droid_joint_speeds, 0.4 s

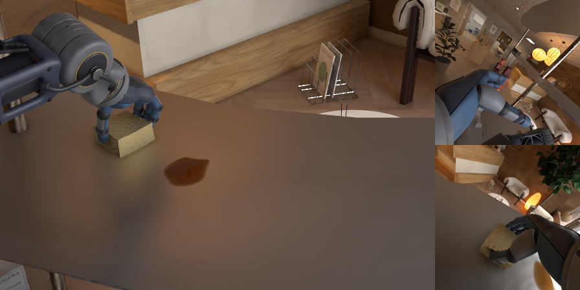R joints 116 -47 82 97 66 52 -1, 754 -95 1318, 21 24 -95, 80 -59 3, 55, tips 13 6 104, 18 73 105, 3 74 105, -11 72 102. L joints 0 -52 -2 114 -4 33 91, 420 132 1636, 83 -56 -7, -56 -83 5, 81, tips 13 10 103, 18 -89 104, 3 -89 105, -11 -90 102. Torso joints 670. Camera -8 -321 1755, 85 10 -52, 8 -100 -5

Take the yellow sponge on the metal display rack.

[0.03, 0.03, -0.10, -0.07, -0.09, 0.09, 0.12, 0.67, 0.001, 0.015, -0.002, 0.000, -0.009, -0.002, 0.000, -0.013, -0.002, 0.000, -0.010, 0.000, 0.00, 0.00, 0.00, 0.00, 0.00, 0.00, 0.00, 0.00, 0.000, 0.000, 0.000, 0.000, 0.000, 0.000, 0.000, 0.000, 0.000, 0.000, 0.000, 0.000, 0.000]
